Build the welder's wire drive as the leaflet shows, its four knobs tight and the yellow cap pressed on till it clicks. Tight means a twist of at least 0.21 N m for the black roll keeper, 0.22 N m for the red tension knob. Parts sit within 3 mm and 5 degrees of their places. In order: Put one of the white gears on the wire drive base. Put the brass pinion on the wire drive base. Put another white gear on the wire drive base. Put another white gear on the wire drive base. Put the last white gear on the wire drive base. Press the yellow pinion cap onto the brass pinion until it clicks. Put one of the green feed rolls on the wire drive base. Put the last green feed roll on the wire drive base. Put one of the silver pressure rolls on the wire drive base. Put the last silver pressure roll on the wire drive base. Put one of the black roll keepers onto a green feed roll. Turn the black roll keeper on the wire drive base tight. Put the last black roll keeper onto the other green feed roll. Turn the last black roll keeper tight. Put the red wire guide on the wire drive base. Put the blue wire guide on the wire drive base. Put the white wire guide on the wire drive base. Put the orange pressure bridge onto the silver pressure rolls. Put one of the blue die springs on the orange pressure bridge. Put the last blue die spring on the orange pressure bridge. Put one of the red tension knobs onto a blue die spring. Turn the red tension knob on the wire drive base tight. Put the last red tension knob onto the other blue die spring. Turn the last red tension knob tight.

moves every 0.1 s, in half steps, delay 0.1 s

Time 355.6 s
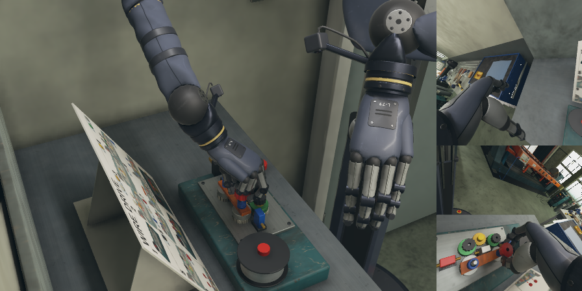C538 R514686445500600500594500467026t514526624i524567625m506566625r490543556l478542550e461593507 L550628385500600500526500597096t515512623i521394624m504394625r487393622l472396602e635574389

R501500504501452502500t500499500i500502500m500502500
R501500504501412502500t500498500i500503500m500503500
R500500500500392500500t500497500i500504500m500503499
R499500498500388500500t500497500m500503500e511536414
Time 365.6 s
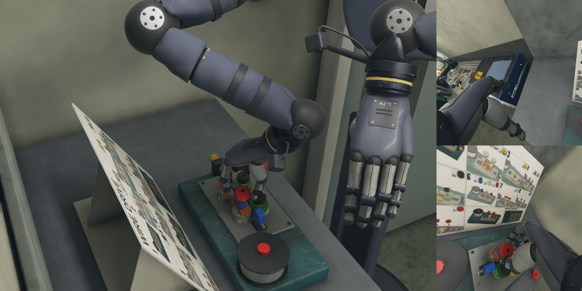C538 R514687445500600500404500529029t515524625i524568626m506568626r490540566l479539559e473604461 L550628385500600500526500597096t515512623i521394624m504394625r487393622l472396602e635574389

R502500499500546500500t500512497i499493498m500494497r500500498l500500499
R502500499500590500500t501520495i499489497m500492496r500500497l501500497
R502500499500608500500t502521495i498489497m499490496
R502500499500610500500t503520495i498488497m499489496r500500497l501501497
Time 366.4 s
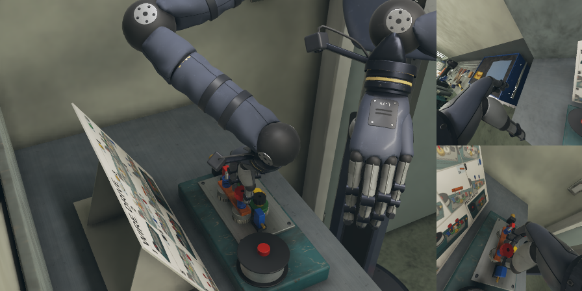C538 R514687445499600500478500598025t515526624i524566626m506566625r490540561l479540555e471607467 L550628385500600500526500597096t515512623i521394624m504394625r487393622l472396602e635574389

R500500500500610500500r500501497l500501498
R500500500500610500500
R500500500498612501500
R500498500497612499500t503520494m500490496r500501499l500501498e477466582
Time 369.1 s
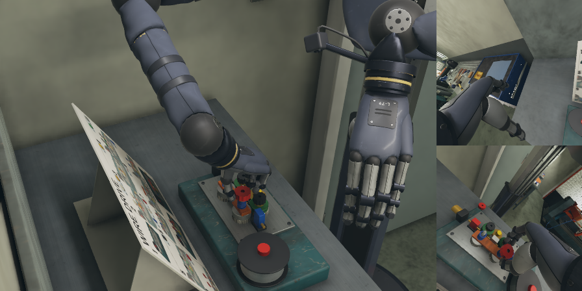C538 R514686445500600500576500565038t515520624i524573626m506573625r490540559l478540553e463602489 L550628385500600500526500597096t515512623i521394624m504394625r487393622l472396602e635574389

R500500500501388502500r500500503l501499504
R500500500501388502500r500500502l501499504e525512428
R501500497501388502500r500500502
R501500497499388503500r500500502
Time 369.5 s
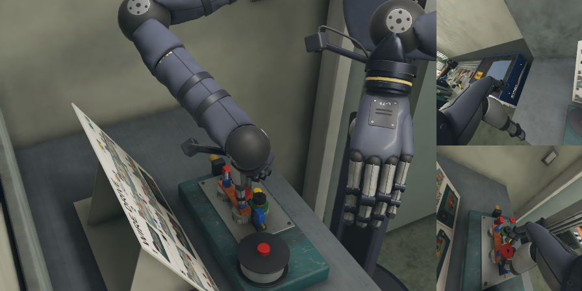C538 R514686445500600500504500600037t515521624i524573626m507573625r490540563l479539558e468607473 L550628385500600500526500597096t515512623i521394624m504394625r487393622l472396602e635574389

R502500499498388501500r500500502
R501500502500388500500r500500502
R500500500501390502500t500504500i500494500m500496500l500500501e513490467
R502500499499390503500t500505500i500493500m500495500
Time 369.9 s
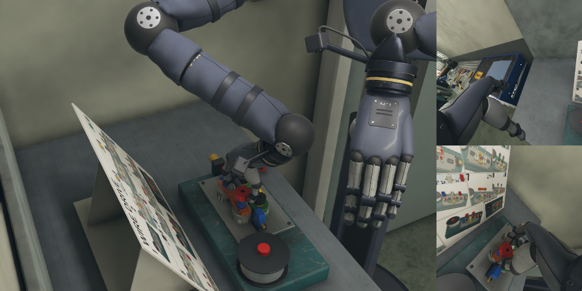C538 R514687445500600500429500571037t515521624i524573626m507573625r490540565l479539559e472607464 L550628385500600500526500597096t515512623i521394624m504394625r487393622l472396602e635574389

R502500499498396501500t500505500i499493500m500495500
R503500501500436500500t499500500i499493500m500495500
R501500502500486500500i500497499m500495500
R502500499500544500500t500504499i500494498m500498499
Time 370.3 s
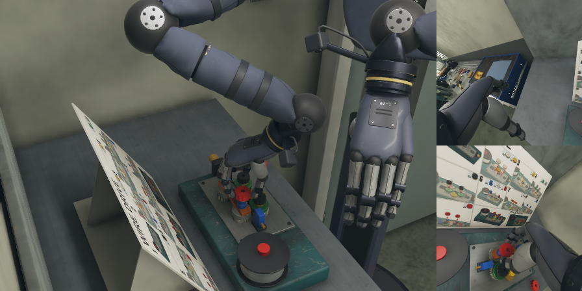C538 R514686445500600500402500520029t516523625i524568627m507567626r490540566l479539560e473605461 L550628385500600500526500597096t515512623i521394624m504394625r487393622l472396602e635574389

R502500499500588500500t501513497i499492497m499497498r500501498l500501498
R504500499500610500500t502521495i498489497m499494497r500500497l501500497
R502500499500612500500t503522494i498488497m499492497l501500497e491506521
R501498502499612498500m500491497r500500497l501500497
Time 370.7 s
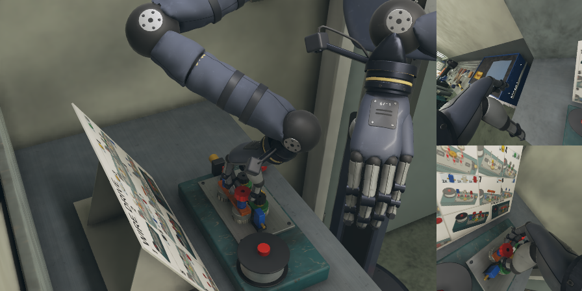C538 R514687445499600500433499574026t514526624i524567626m506566625r490540564l479539558e473607463 L550628385500600500526500597096t515512623i521394624m504394625r487393622l472396602e635574389

R501500502499612498500t504520495r500500497
R501500502500610500500t505520494l500500498
R499498503500610500500r500500497l500500498
R498500501500610500500
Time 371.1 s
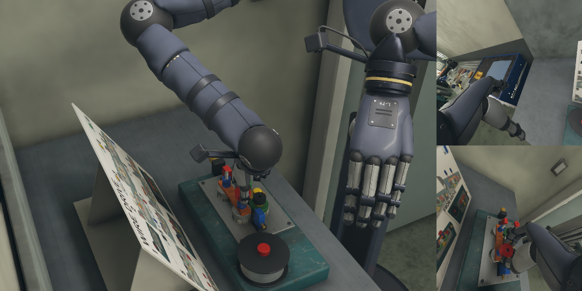C538 R515687445499600500508500600026t514525624i525566626m506565625r491540561l479539555e470608470 L550628385500600500526500597096t515512623i521394624m504394625r487393622l472396602e635574389

R499500503500610500500m500493497r500501497l500501498
R499500503497612499500e474470577
R499500503497612499500
R500500504498610501500r499501499l500501499
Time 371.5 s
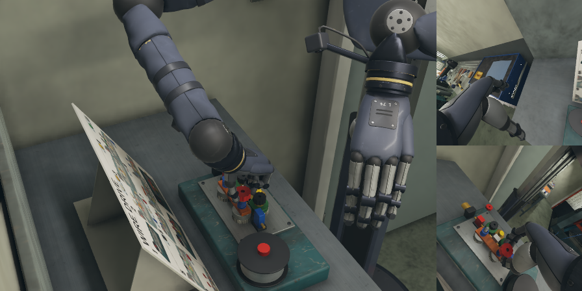C538 R515687445500600500579500562026t515525624i525566626m507566625r491541558l479540553e464604485 L550628385500600500526500597096t515512623i521394624m504394625r487393622l472396602e635574389

R500500504500610500500
R500500504500610500500
R500498504498604501500t506521494i497487496m499492497r500501499l500501499
R500498506497566499500
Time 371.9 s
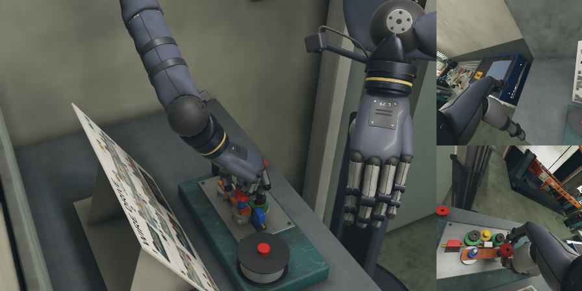C538 R514687445500600501599501485026t514525624i525566626m507566625r490542557l478541552e461597501 L550628385500600500526500597096t515512623i521394624m504394625r487393622l472396602e635574389

R500498506497524499500
hold
hold
R502500506498496501500t503515496i499490497m500494498r500501500
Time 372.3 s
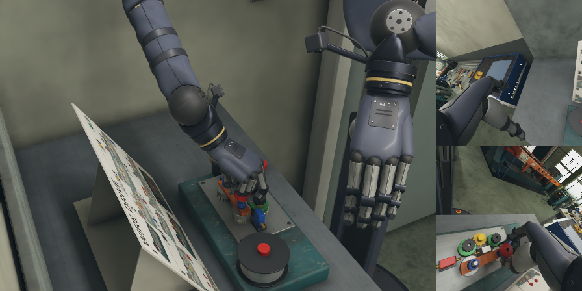C538 R514687445500600500594500465026t516525624i524567626m506566625r490542556l478542551e461593507 L550628385500600500526500597096t515512623i521394624m504394625r487393622l472396602e635574389

R502500506498486501500t501505499i500496499m500498499
R502500506501450502500t499499500i500501500m500501500r500499500
R502500506501410502500t499498500i500502500m500502500r500499500
R501500504500390500500t500497500i499503500m500503500
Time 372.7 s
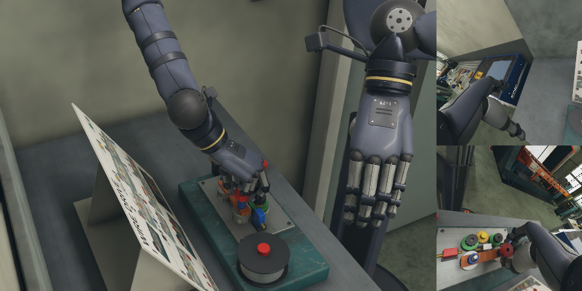C538 R514687445500600500599500488029t515524624i524568626m506567625r490542556l478542551e461595505 L550628385500600500526500597096t515512623i521394624m504394625r487393622l472396602e635574389

R501500502500386500500t500496500i500505500m500504500e510536416
R502500499501388502500
R502498499501388502500
R502500499501388502500t500501500r500498503l500499501
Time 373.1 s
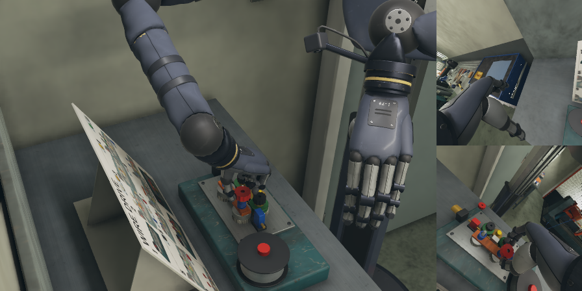C538 R514687445500600499582500557036t515520624i524573626m506571625r490542556l478542551e463602489 L550628385500600500526500597096t515512623i521394624m504394625r487393622l472396602e635574389

R500500500501386502500t500501500m501501500r500499506l501498505
R500500500501386502500r500499505l500499504
R502500499501388502500r500500503l500499503e526508434
R502500499501388502500r500500502l501498503
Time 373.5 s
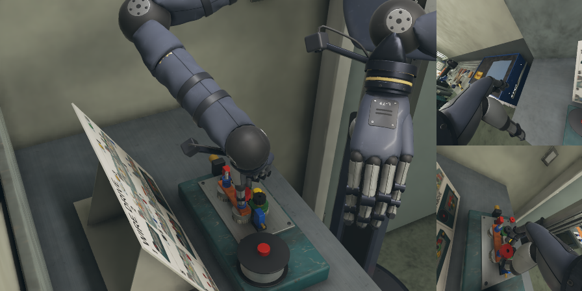C538 R514687445501600500504500600037t515521624i524573626m506572625r490540562l478540555e468607474 L550628385500600500526500597096t515512623i521394624m504394625r487393622l472396602e635574389

R502500499499386503500i500499499r500500502
R502500499498388501500r500500502l500500503
R500500500500388500500t500504500i500494500m500496500r500500503l500501502
R500500500500388500500t500505500i500496500m500495500e506484476
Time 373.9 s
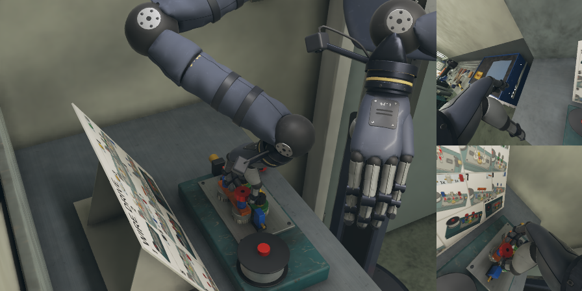C538 R514687445500600500430500571036t515521624i524572625m507572625r490540564l479539558e472608464 L550628385500600500526500597096t515512623i521394624m504394625r487393622l472396602e635574389

R503500501501396502500i500495500m500495500
R503500501500436500500t500499500i500494500m500495500
R501500502500486500500t499503499i500498499m500499499
R500500500498544501500t500511497i499494498m500496498r500500498l500500499
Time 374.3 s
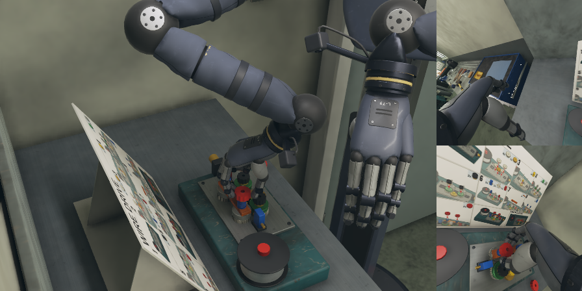C538 R514687446500600501402500520029t516523625i524568626m507567626r490540566l479539559e473605461 L550628385500600500526500597096t515512623i521394624m504394625r487393622l472396602e635574389

R502500499498588501500t501519495i498492497m499494497r500500497l500500497e504506499
R502500499500608500500t503519495m499493498l501500497e500498500
R500500500500612500500t503520495i499491498m500493498r500500497
R500498500500614500500t504519495r500500497l501501498
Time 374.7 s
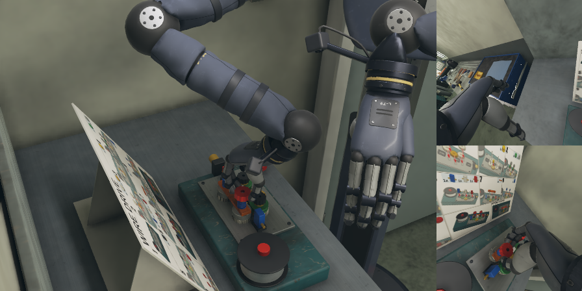C538 R514687445500600500425500566026t514526624i524567625m506567625r490540563l479539557e473606461 L550628385500600500526500597096t515512623i521394624m504394625r487393622l472396602e635574389

R499500503499614498500i499490497m500492497l500500498
R499500503499614498500r500500497l500500498
R499500503500614500500l500500498
R499500503500612500500i498491498r500501497l500501498
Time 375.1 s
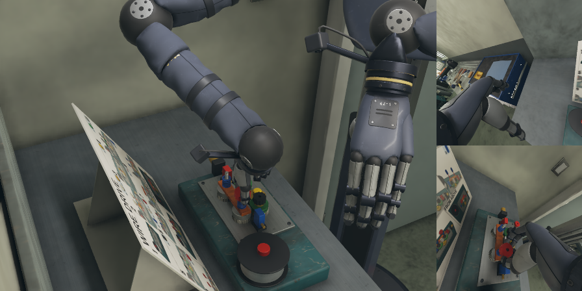C538 R515687445500600500497500600026t514525624i524567625m506566625r491540560l479540554e469606469 L550628385500600500526500597096t515512623i521394624m504394625r487393622l472396602e635574389

R499498503499612498500
R497498503499614498500
R498500505500614500500t504519495r499501499l500501499
R500500504500612500500
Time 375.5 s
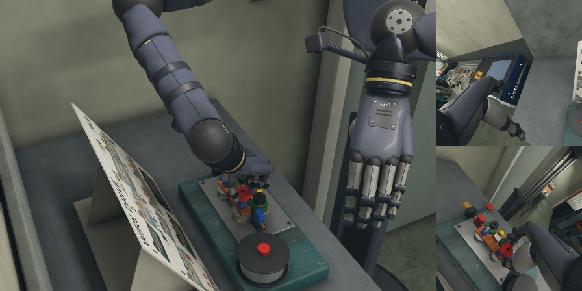C538 R514687445500600500578500563026t514526624i523567625m506566625r491541558l479541552e464604484 L550628385500600500526500597096t515512623i521394624m504394625r487393622l472396602e635574389

R500500504499612498500
R500500504497614499500m500493498r500501499l500501499
R500500506498606501500
R502498506499568498500
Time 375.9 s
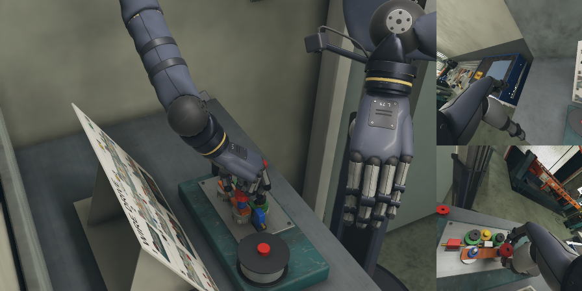C538 R514687445499600500599501486026t514526624i523567625m506566625r490542557l478542551e461597502 L550628385500600500526500597096t515512623i521394624m504394625r487393622l472396602e635574389

R502498506499526498500
hold
hold
Rt504514497i499492498m500494498
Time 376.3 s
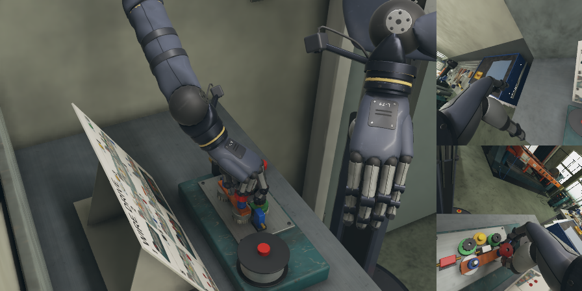C538 R514687445500600500594500467026t514526624i523567625m506567625r490542556l478542551e461593507 L550628385500600500526500597096t515512623i521394624m504394625r487393622l472396602e635574389

R502500506500490500500t501505499i500497499m500498499
R502500506500452500500t500499500i500501500m500501500
R501500504503412501500t500498500i500502500m500502500e503532441
R501500504503392501500t500497500i500503500m500503500
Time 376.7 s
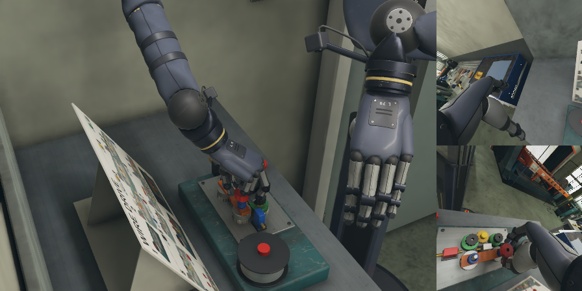C538 R514687445500600500599500489029t514524624i524568625m506568625r490542556l478542551e461595505 L550628385500600500526500597096t515512623i521394624m504394625r487393622l472396602e635574389

R500500500500388500500t500497500i500504500m500503500
R502500499500388500500
R502498499501388502500e520528410
R500498500501388502500m500501500r500500503l501498502
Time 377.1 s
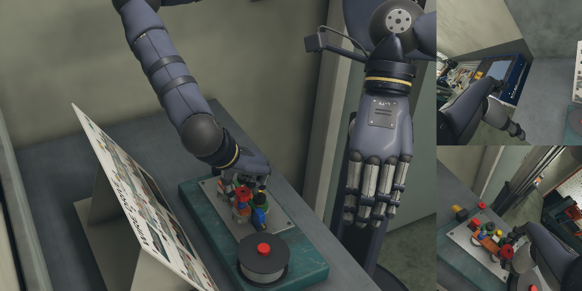C538 R514687446500600499576500565036t514521624i524572625m506571625r490542556l478542551e463603489 L550628385500600500526500597096t515512623i521394624m504394625r487393622l472396602e635574389

R499500498501386502500t501501500m500501500l500498503
R502500499501386502500r500499503l500499502
R502500499501388502500m500501500r500497504l500499505
R500500500501388502500e523504444
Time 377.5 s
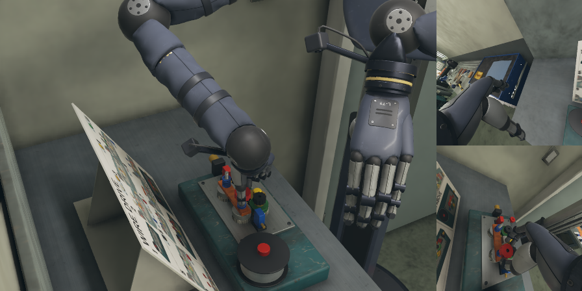C538 R514687445500600500504500600036t515521624i523572625m506572625r490542559l478540554e468607473 L550628385500600500526500597096t515512623i521394624m504394625r487393622l472396602e635574389

R500500500501388502500r500498503
R502500499501388502500r500500502l500500502
R502500499500388500500t500504500i500496500m500496500r500501504l501499502
R500500500500388500500t500505500i500495500m500495500r500501503
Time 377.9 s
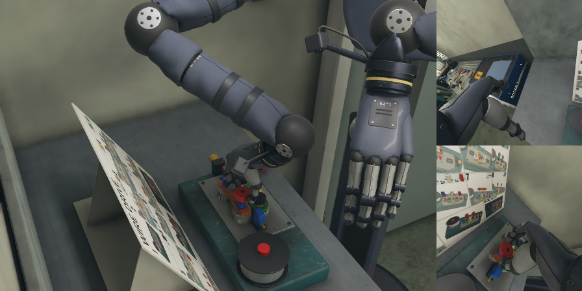C538 R514687445500600500430500571036t515521624i523572625m506573625r490539563l478540558e472607464 L550628385500600500526500597096t515512623i521394624m504394625r487393622l472396602e635574389

R501498502500396500500i500495500m500495500e502480484
R501498502501436502500t500499500i500495500m500495500
R501500502500484500500t499503499i500498499m500499499
R503500501498538501500t500511497i499495498m500496498r500501498l500501498
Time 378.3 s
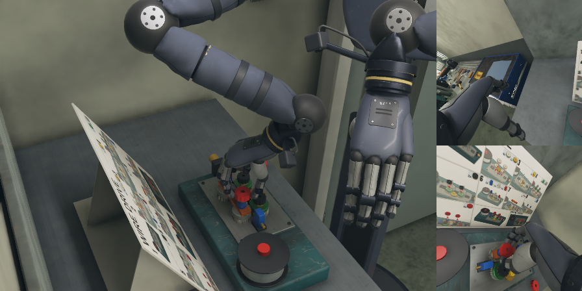C538 R514687445500600501402500520029t516523625i524568626m506567626r490540566l479539559e473604460 L550628385500600500526500597096t515512623i521394624m504394625r487393622l472396602e635574389

R502500499500574500500t501519495i499492498m500493497r500500497l500500497
R500500500500590500500t502521495i499491498m500492497l501500497
R501500502500594500500t502519495i499490498r500500497l501500497
R501500502500594500500t503519495m500491497r500500497
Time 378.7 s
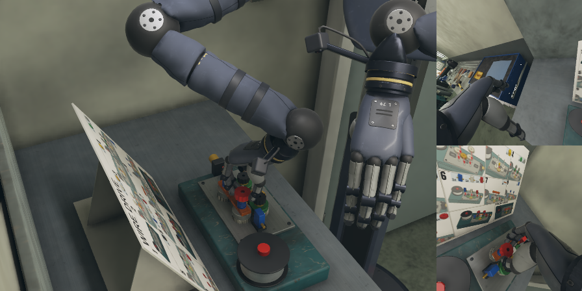C538 R514687445500600500425500566026t514526624i524567625m506567625r490540563l479539557e473607462 L550628385500600500526500597096t515512623i521394624m504394625r487393622l472396602e635574389

R499500503500594500500r500500497l500500498
R499500503500594500500i498490497r500500497l500500498
R499500503499594498500e482492537
R499500503499594498500t504520494r500501497l500501498
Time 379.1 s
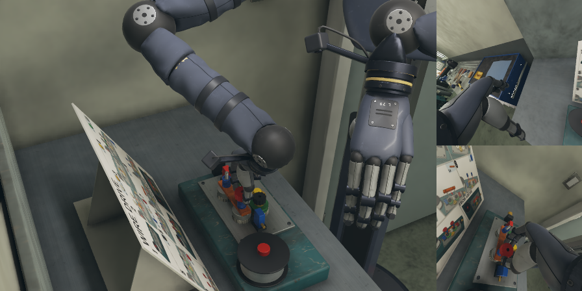C538 R514687445499600500485500599026t514526624i524567625m507567625r491540559l479539554e471608468 L550628385500600500526500597096t515512623i521394624m504394625r487393622l472396602e635574389

R501500502500592500500
R501500504500592500500
R501500504497586499500t506520494r499501499l500501499
R501498502497556499500
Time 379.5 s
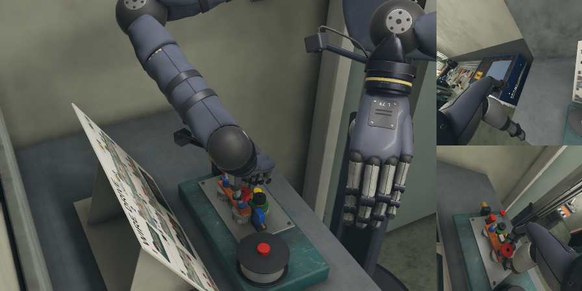C538 R514687445499600501551500586026t512526624i524566625m507567625r491541557l479540552e467606478 L550628385500600500526500597096t515512623i521394624m504394625r487393622l472396602e635574389

hold
Rt509520495i498492498r500501499l500501499
R501500502500500500500
R501500502500508500500
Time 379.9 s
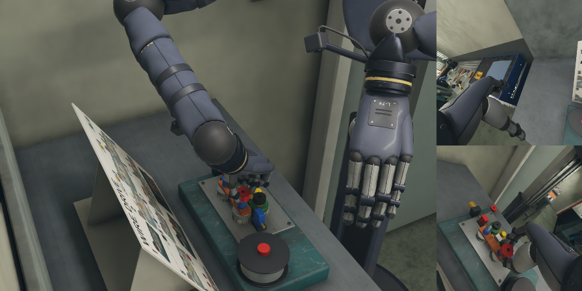C538 R514687445500600500565500576026t512526624i524566625m507567625r490542556l478541551e465605483 L550628385500600500526500597096t515512623i521394624m504394625r487393622l472396602e635574389

R501500504500546500500
R501500504500586500500
R501500504500608500500
R501498502498606501500t510520494r500501500
